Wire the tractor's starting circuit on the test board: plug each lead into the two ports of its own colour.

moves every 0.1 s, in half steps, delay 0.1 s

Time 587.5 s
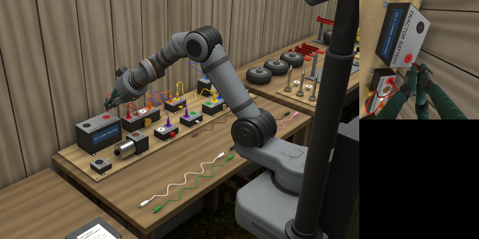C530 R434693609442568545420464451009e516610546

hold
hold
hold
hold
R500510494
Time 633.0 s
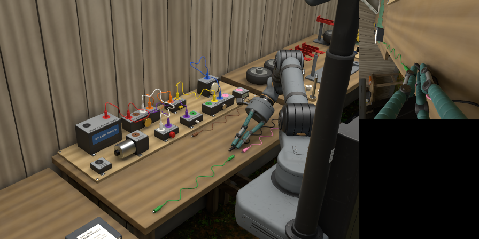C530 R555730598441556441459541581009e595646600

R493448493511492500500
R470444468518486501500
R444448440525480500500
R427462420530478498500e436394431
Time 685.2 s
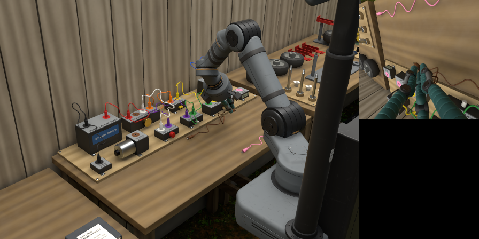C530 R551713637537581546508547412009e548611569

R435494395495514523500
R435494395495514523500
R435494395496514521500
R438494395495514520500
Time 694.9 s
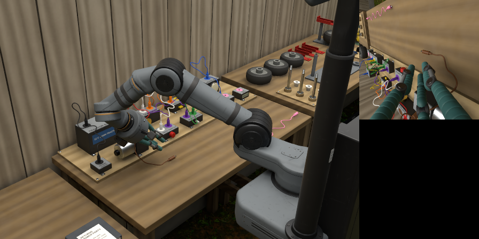C530 R482716576552569551522547414021e490630529

R507518507503486475500
R509518511501492487500
R510516510501496496500
hold
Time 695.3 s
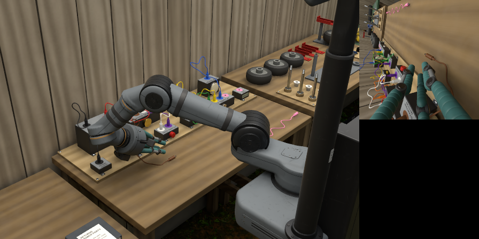C530 R484721578559556559541542419021e484640526

R500502500
hold
hold
R510506496500502500500
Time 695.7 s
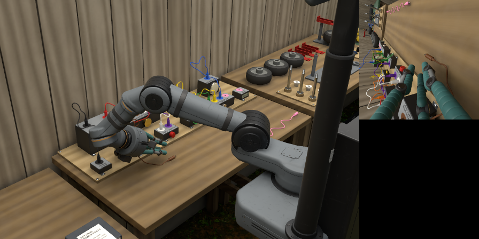C530 R484722578558556559542542419021e484641526

R521512490500504500500
R527520487500506500500
R525524488
R517526494500504500500
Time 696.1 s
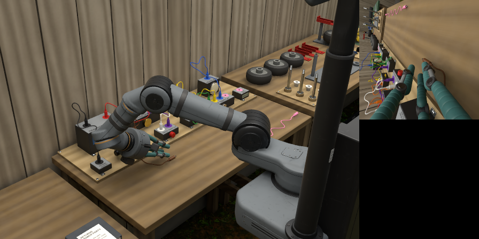C530 R488724577560556558540542418021e484641526

R507522499500502500500
R501516501
R500512500
hold
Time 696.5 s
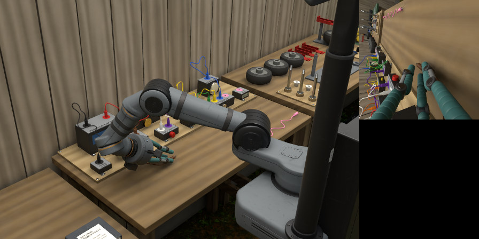C530 R490729576561555557539542418021e484644527

hold
R499506501
R499510501499500501490
R499510501499500501490
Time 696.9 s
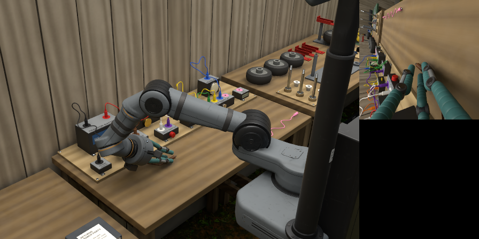C530 R490729576561555557539542418021e484644527

R499510501497500500490
R497508503500500500484
hold
R499504504
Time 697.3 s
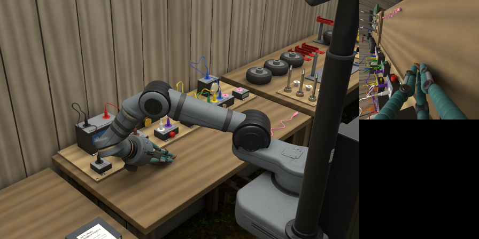C530 R490730576561555557538542418009e483645526

hold
hold
R499492504499498501500
R499480504499500501500
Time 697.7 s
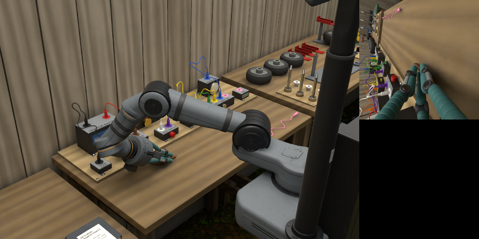C530 R490730576561555557538542418009e483645527

R500462503499506510500
R499446504499514521500
R492428517498522534500
R485416533498528542500
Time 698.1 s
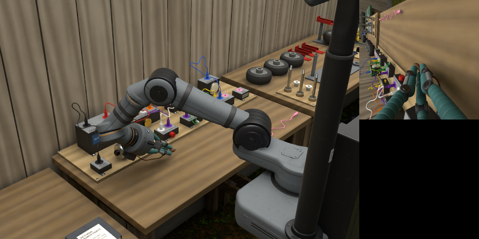C530 R490720577558563552528545415009e488636528

R478414543498532548500
R472418548499532550500
R471420553499532550500
R472422554499532550500
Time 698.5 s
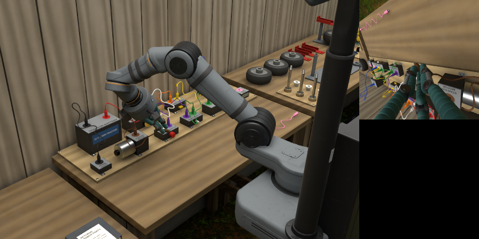C530 R484702586542582539490547412009e502618537

R474426555499530550500
R471430558499530550500
R470438563498530551500
R467446565498530551500
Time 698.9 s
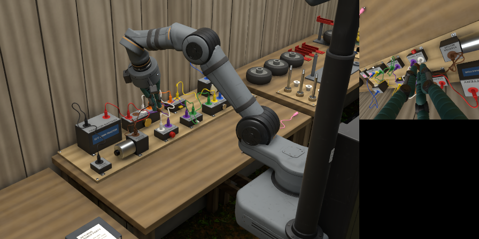C530 R478686599517594531453535419009e515611544

R465458567498532551500
R463470570499532552500
R463484573499530552500
R463496573499530552500
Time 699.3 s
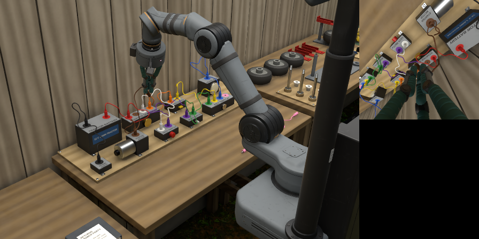C530 R471678614487595529426511433009e524609553

R463510570499530550500
R465520564499528547500
R472530551499524538500
R476542538500516528500
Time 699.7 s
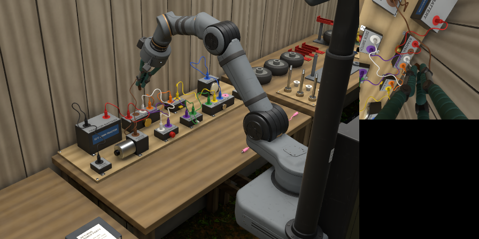C530 R463680628462586534415482451009e531610560

R479572527500508514500
R483598520e486540534
R487594510
R494570503
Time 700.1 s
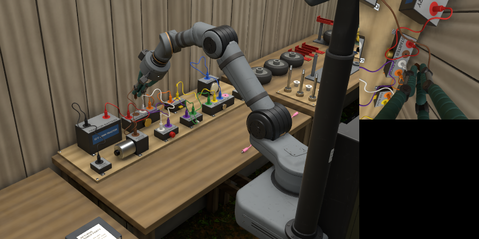C530 R459695634456583536414474456009e531615566

R499548496
R499532496
R499518499500500500500
R500506500
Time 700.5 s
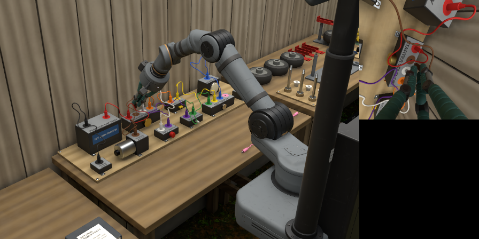C530 R459704635456582536414473456009e529620569

hold
hold
hold
hold
R500510497
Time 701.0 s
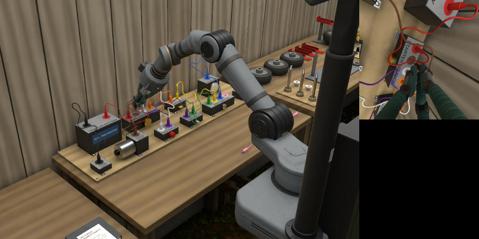C530 R459705635456582536414473456009e529620569

R500520497
R501520499
R503514500
R500510500
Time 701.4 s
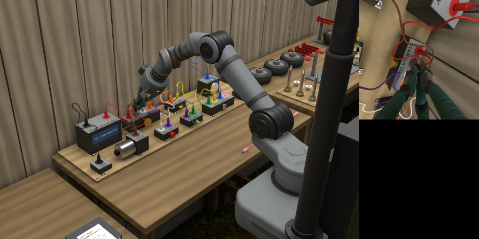C530 R459708634456582536414473456009e528621569

R500510500
R500514500
R500518500499500499500
R501522499
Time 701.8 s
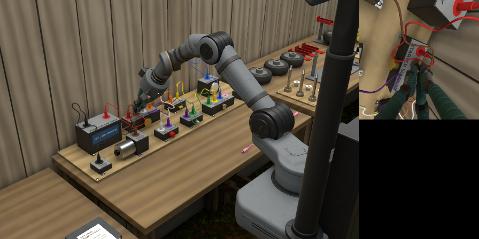C530 R459710634456582536414473456009e528622570

R501528499
R501534499
R501536499
R503534497
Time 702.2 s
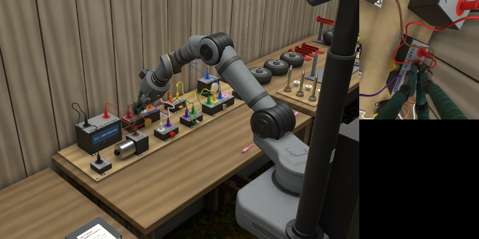C530 R459711634455581537415473455009e528623570

R501532496
R500522497
R500510497
R499502499
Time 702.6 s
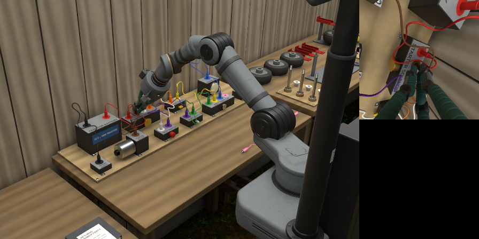C530 R459711634455581537415473456009e528623570

R499498499
R499496499
hold
hold
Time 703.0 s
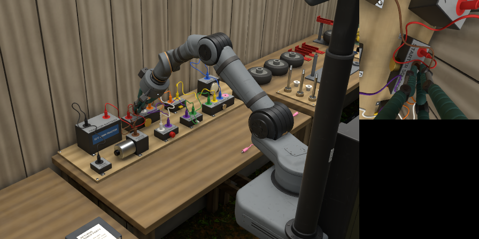C530 R459711634457583535414474456009e527623570

R499496499501500501512
hold
hold
hold
hold
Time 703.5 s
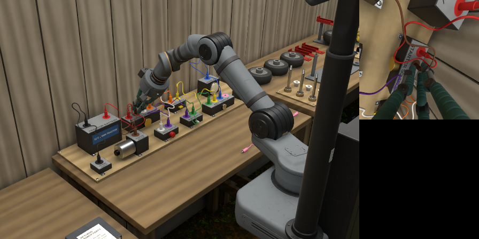C530 R459711634456582536414474456019e527622570

hold
R504494496
R513482490
R524462481
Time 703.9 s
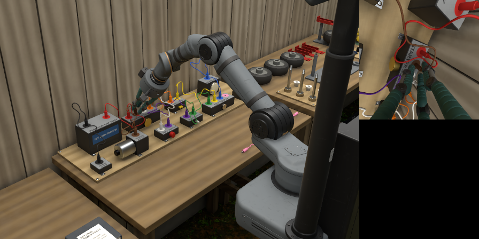C530 R459710634456582536414474456021e528622570

R536440471
R546422461
R555410456
R562404451
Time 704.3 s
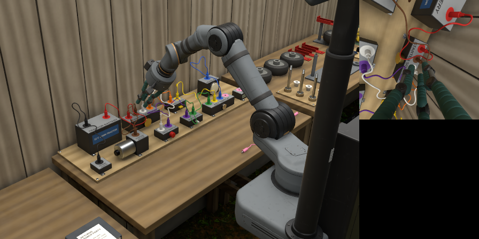C530 R466698628456582536414473456021e536611563

R563404450
R560412453494502497500
R556432460489506497500
R562454465477514497500
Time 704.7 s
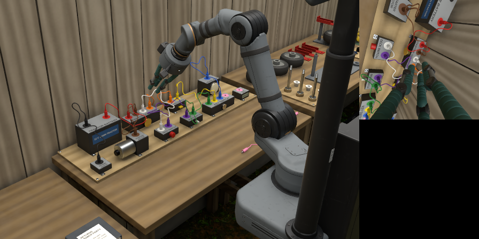C530 R479677618456582536414473457021e550598550

R576474465466524498500
R589494469458532498500
R595520475452534498500
R597540481450536496500
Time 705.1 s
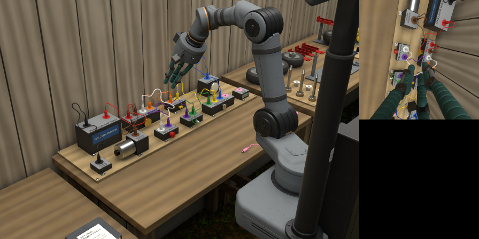C530 R495671610462589524408466478021e559595546

R597550483450536496500
R597552483450536496500
R596552485452536498500
R597552486452536498500
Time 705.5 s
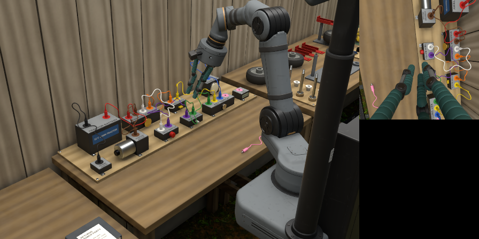C530 R516680606467594500407467516021e566597554

R597552486452534498500
R595550486452534498500
R595550486452536498500
R595550486453534496500
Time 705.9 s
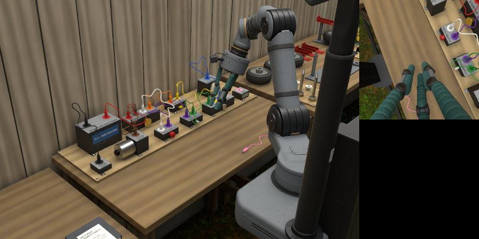C530 R537691602464590475416480550021e575602567

R597552486453534496500
R596552488455536498500
R596550488455536498500
R593552485455534498500
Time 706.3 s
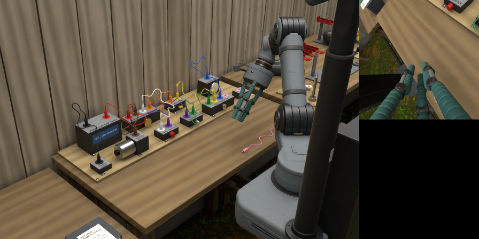C530 R558702599456578456433504574021e589613582

R589556484455534498500
R572558484459530496500
R542554483467524496500
R513546481480516497500
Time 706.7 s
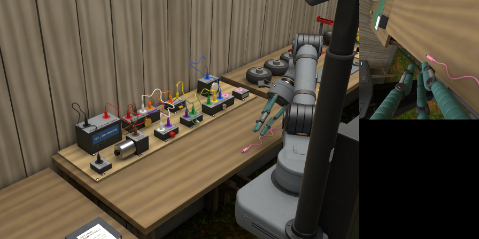C530 R577714596444561444454532583021e608631593

R494532486490508499500
R491520492
hold
R499500499
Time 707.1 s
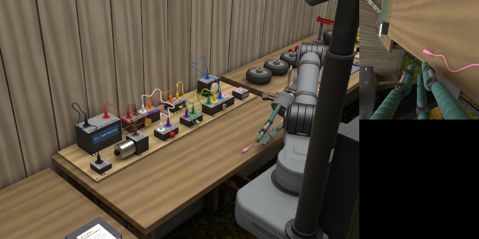C530 R578722593440555443460542582021e611639595

hold
R500500500
R494502503
R484506504500498500500
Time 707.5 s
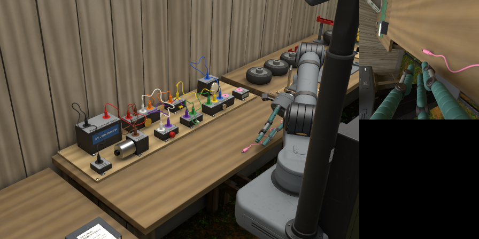C530 R578722592440556443460541582021e611638595

R470508505500496500500
R459512507500494500500
R458516509500494500500
R465520505500494500500
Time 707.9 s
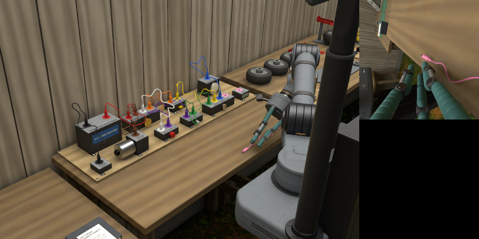C530 R572724594442556441458541581021e606640597

R479520502
R490520502
R497516500
R499512499
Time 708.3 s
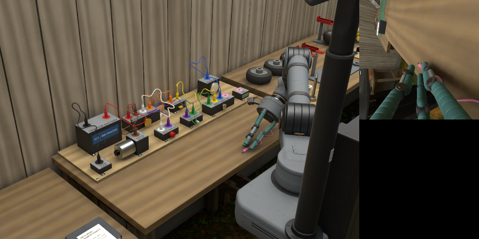C530 R567728594443556439456541579021e601644599

R499508499
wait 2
R500502500
R499498501
hold
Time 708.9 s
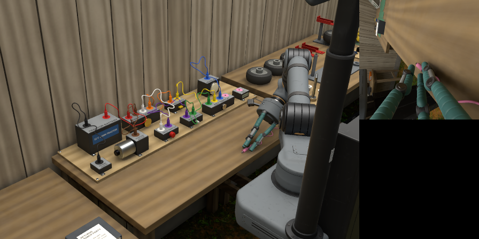C530 R567729594443556440456541580021e601645599

R500502503
R500506503
R500510503
R499512501
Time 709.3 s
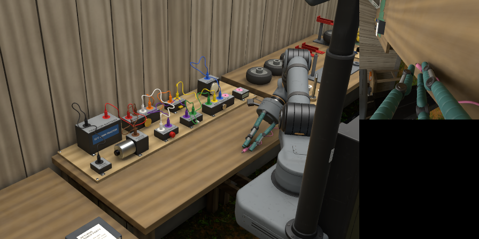C530 R566729595443556439456542580021e601645600

R500512500503498500490
R500512500503498500490
R499512501501498499490
R497510503501500499483
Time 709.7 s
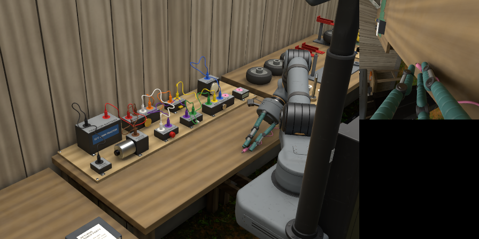C530 R567730594443555439455542579017e602646600

hold
hold
hold
hold
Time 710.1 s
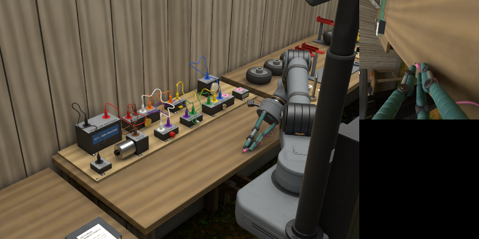C530 R567730594443555439456542579014e601646600

hold
hold
R497506503503500500510
R497506503503500500507
R500504506
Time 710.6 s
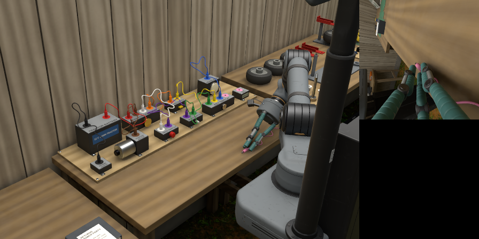C530 R567730595443555439456542579016e601646600

R501502507
R503506506
R503510506
R501510504503498500490
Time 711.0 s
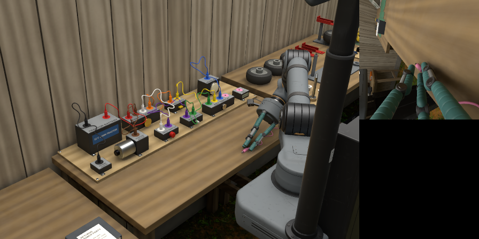C530 R566729595443555439456542579020e601646600

R501510504503498500490
R503510506503500497491
R503508506504500499492
R501506504503500500494
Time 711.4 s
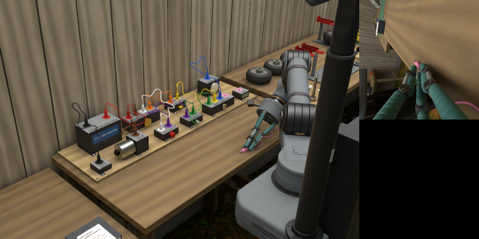C530 R567730595443556439456542579009e601647600

R500506503503500500495
hold
hold
R500504503500500500510
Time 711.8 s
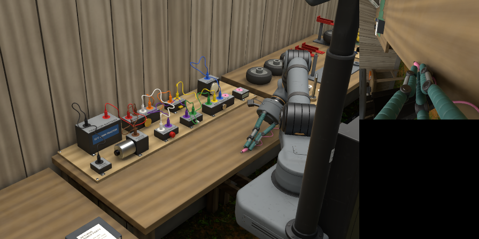C530 R567730595443556439456541579008e601646600

R500502503500500500508
R497500500
R496500496
R496504496
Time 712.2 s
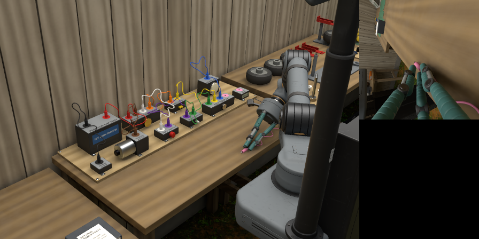C530 R567730595443556439456542579015e601646600

R497508497
R497508497500500500492
R497508497501498499492
R496508499501500499488
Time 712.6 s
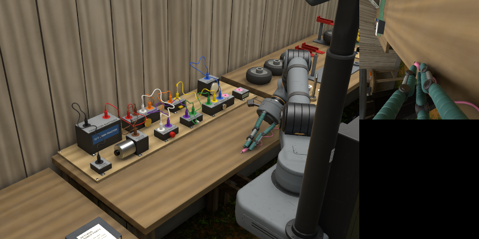C530 R567730595443556439456542579010e601646600

hold
R494506500501500501500
hold
hold
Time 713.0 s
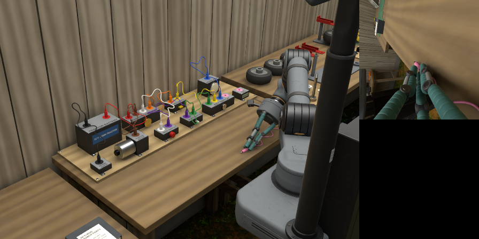C530 R567730595443556439456541580008e601646600

hold
R494494500
R494482500503498500500
R497464500510494498500
R497450503520486500500
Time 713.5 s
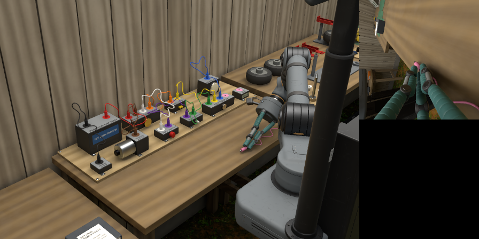C530 R566728595444557440455540580008e601644599

R493440521533478498500
R491434541542472497500
R488440558547470495500
R487450568548468497500
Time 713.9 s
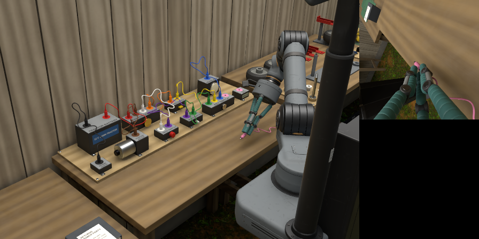C530 R564714601455574450442519579008e594626592

R487456574548468497500
R487460577548470497500
R487464577548470497500e483470472
R488464581551470497500
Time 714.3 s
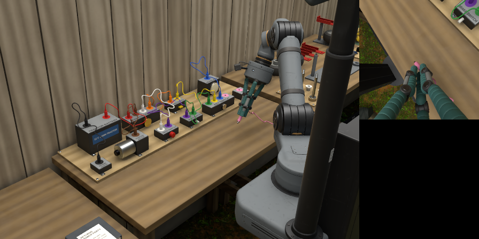C530 R562705617467590470424494565008e586617585

R490462582551470497500
R488462584549470498500
R488464586551470497500
R491464592551470497500
